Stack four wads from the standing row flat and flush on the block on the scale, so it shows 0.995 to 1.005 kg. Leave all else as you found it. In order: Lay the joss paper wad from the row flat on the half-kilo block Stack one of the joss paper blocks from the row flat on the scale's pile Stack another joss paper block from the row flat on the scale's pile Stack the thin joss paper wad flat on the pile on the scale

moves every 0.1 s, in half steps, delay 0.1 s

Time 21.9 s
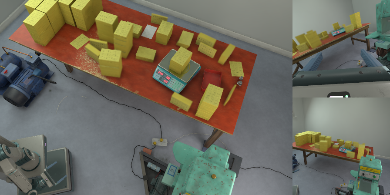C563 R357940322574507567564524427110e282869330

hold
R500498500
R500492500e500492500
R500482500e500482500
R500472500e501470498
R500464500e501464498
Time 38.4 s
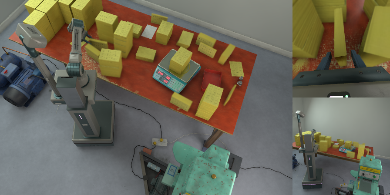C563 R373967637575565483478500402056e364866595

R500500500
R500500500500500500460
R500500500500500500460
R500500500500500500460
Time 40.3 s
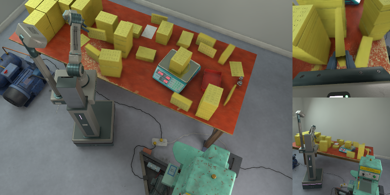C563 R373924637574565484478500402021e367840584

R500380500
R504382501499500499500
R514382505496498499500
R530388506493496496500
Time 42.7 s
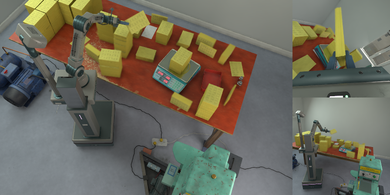C563 R472870604598518494511420441021e392806541

R600514440473484491500
R603514443474484489500e540506480
R602516442476486488500
R602520442474486489500
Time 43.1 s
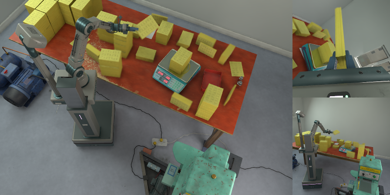C563 R492873592599511502511410458021e398806537

R597522441474486489500
R594522438477486489500
R594524435477486489500
R593526434477486489500
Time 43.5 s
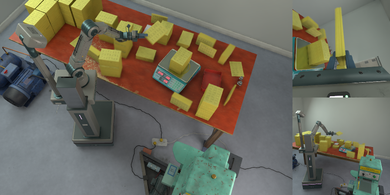C563 R512878579599505511508404475021e407809534

R591530432479486491500
R590534434480488492500
R590538436481490491500
R589544444481490491500
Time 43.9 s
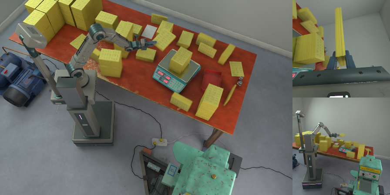C563 R530885566598502519504401491021e419815531

R588554459484490493500
R588560476490494496500
R581556499
R571544515
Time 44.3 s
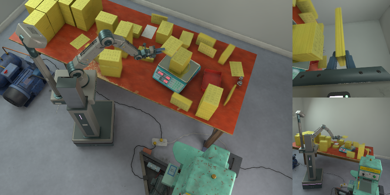C563 R548896558597501524501400500021e434827529

R554524518
R539510514
R520500511
hold
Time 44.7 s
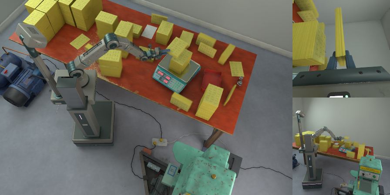C563 R559902561597501524501400500021e442837531

hold
hold
R500498500
R508508488500496497500
R522524471500494497500
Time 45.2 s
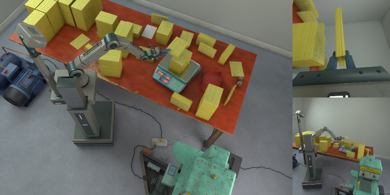C563 R559901562597500524500400500021e442838531

R537548452501494499500
R546566442
R539576446
R527572462
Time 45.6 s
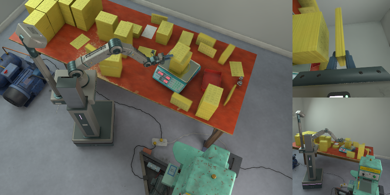C563 R566912552596500528500400500021e449846526

R514556480
R505540491
R500524497500500500518
R499510501
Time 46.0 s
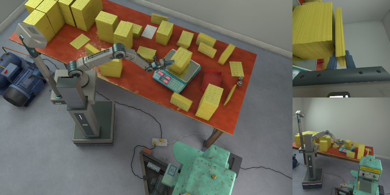C563 R569923548596500528500400500021e454856523

R499502501
hold
hold
hold
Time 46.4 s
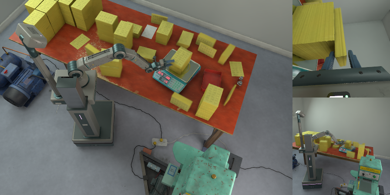C563 R569923548596500528500400500039e454857524

hold
hold
R494500492
R482500475
R475500463
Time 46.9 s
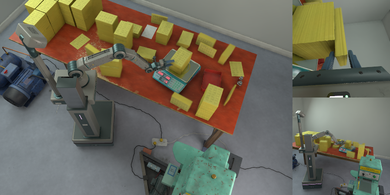C563 R568924547596500528500400500039e454857523

R475500460
R489496468
R509486473
R525478479
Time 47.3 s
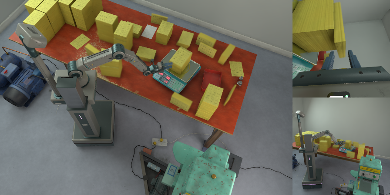C563 R565923540596500528500400500039e454853520

R531474479
R524482487
R514490494
R510498512
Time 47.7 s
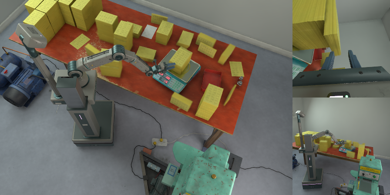C563 R570919537596500528500400500039e454853517

R518500531
R522500540
R524500539
R519498529
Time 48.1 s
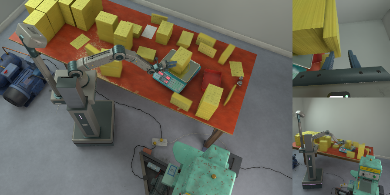C563 R574919542596500528500400499039e455856519

R515498522
R510498515
hold
R491494497
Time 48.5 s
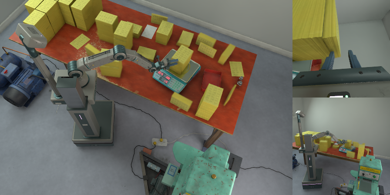C563 R577919546596500528500400500039e455859522

R477482487
R462462494
R448444520
R444434551
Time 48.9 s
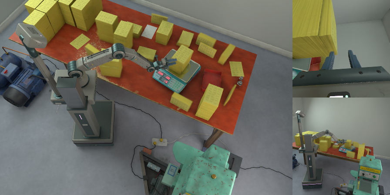C563 R571914545596500528500400500039e453853521

R447434571
R455444571
R466458559
R480472539
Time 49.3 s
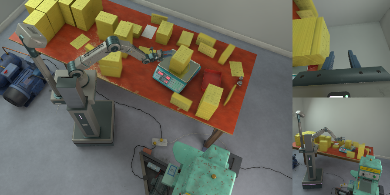C563 R561902558596500528500400500039e445840527

hold
hold
hold
hold
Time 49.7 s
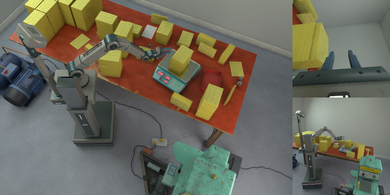C563 R560899562596500528500400500039e442837529

R501474493504502501540
R504454484507508504540
R506452467517516508540
R509474456524522512512
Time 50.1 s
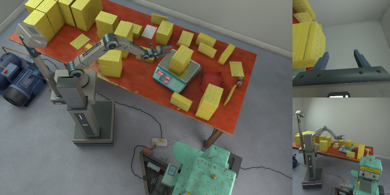C563 R560894560597500524501400496081e441834528

R511496447529524513500
R513508446529524513500
R510518446530526512500
R508524447529526510500
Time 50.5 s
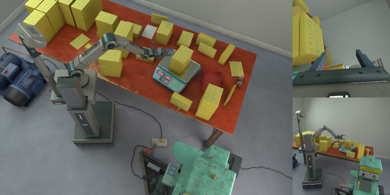C563 R562893549599506508508403476084e439832526

R508530447530524509500
R507532446530524509500
R506534447531524510500
R504536449530524509500
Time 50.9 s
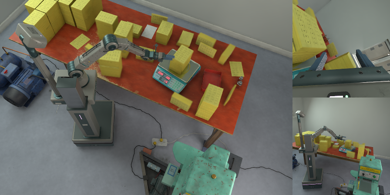C563 R564899538599512493508411455084e441833524

R504538449531524508500
R504540449531526508500
R504540449531524508500
R501540449531524505500
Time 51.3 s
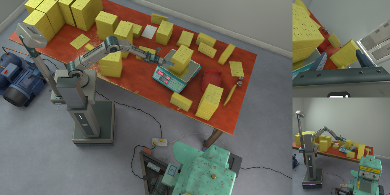C563 R565907528596521480503424436084e443836522

R501542449531524505500
R500546450531524505500
R501546452531524505500
R500544450533524503500
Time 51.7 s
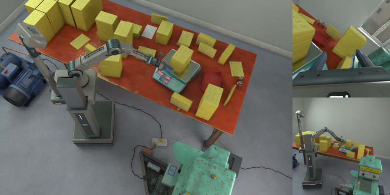C563 R565915518591530470493439421084e447840519

R499546452533524503500
R499546452533524503500
R497548451531524502500
R496548452533524500500
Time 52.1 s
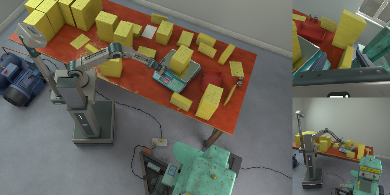C563 R565925508584540462480458411084e450844515

R496548455533524500500
R496548455533524500500
R497548453531524499500
R494548453531524499500
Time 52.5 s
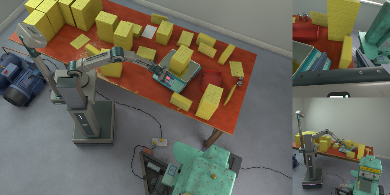C563 R564934499577548458464479409084e453848509

R495544459528522499500
R495538465524518498500
R495530476518514498500
R498520482513510498500
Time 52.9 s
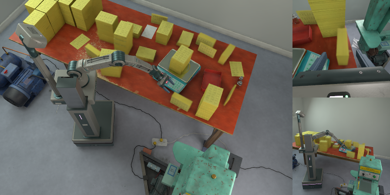C563 R563943491571555457451496413084e455852503

hold
R498504496501502501500
hold
hold
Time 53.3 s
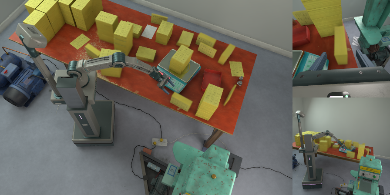C563 R563945490570557457448500415084e456854502

hold
R513526498500498500500
R525554494
R534580488500498500500
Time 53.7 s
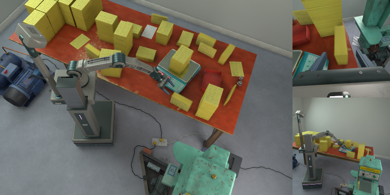C563 R564948489570557458448500414084e456855502

R535580483
R528572482
R524558484
R517540491
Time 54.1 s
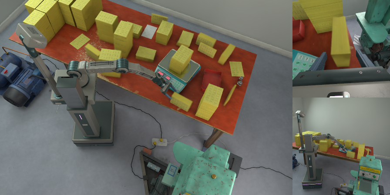C563 R571963486570557458449500414084e461872501

R510526495
hold
R501504499
R500500500
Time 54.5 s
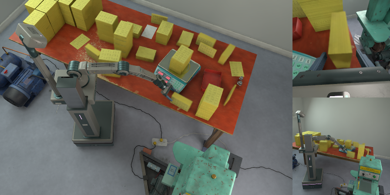C563 R572968485570557458449500414084e462880501

R500500500500500500460
R500498500500500500460
R500500500500500500460
R500500500500500500475
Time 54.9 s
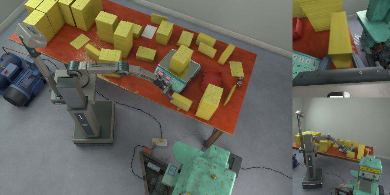C563 R573968485570557458449500414051e462880501

hold
hold
hold
R499472501
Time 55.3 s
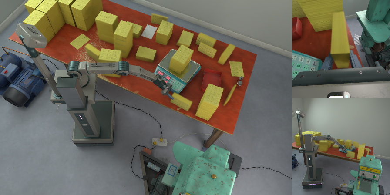C563 R573968485570557458449500414042e462880501

R497442503500498500500
R499404507496494499500
R496390513490492499500
R495380523482488499500
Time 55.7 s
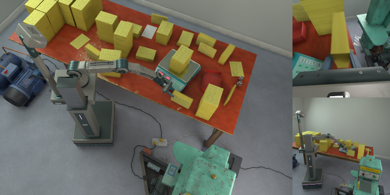C563 R572955486571557459451498413042e461871500

R492384531476484499500
R493390537472480498500
R493402543469476498500
R493416545467476497500
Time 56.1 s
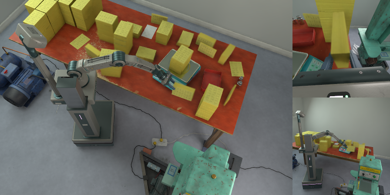C563 R571933492577550459462484409042e456854504

R491428547467476497500e477456522
R491436547466476495500
R491442547466476495500
R491450547466476495500
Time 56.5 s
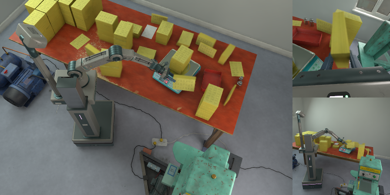C563 R570919502584539463478463410042e450844509

R491456547467476497500
R491458547467476494500
R492460550469476492500
R490466551469476492500
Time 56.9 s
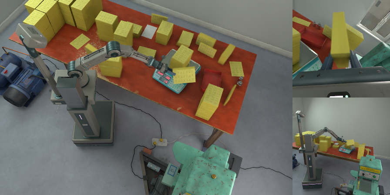C563 R568910511591529471491443418042e447838513

R492470550467476494500
R490470548467476491500
R490472548467476491500
R490474551469476490500
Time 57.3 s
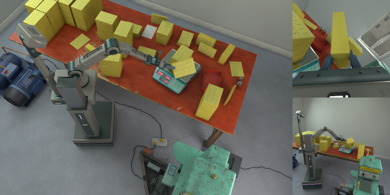C563 R566904521597519482501427432042e444835517

R492476553470476491500
R490478551470476491500
R489480553469476490500
R489482553469476490500
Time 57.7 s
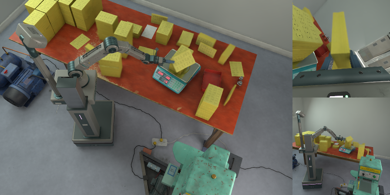C563 R564900532599511496507413450042e442834519

R489484553470476488500
R489486553470476488500
R487488554470474488500
R488490557470474488500
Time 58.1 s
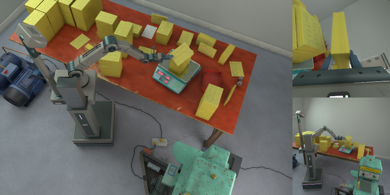C563 R562897543599504512507404472042e441833521

R487490554471474487500
R487492548474476487500
R490494543478480488500
R491496533483484492500
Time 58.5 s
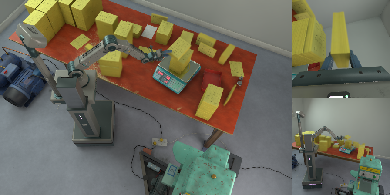C563 R560895553596500529503400492042e441833522

R494498527487488493500
R495498514
R497498506
R500498500501498499500
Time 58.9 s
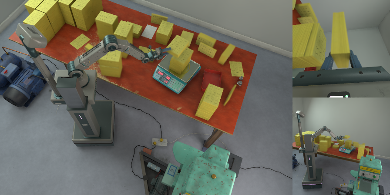C563 R559895558593500535500400500042e441834523

hold
hold
hold
hold
hold
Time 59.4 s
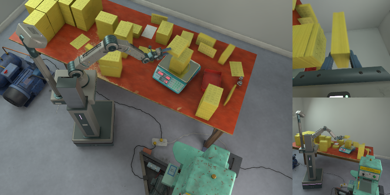C563 R559895558593499536500400500042e441834523

R500496500
hold
hold
R497498500
hold
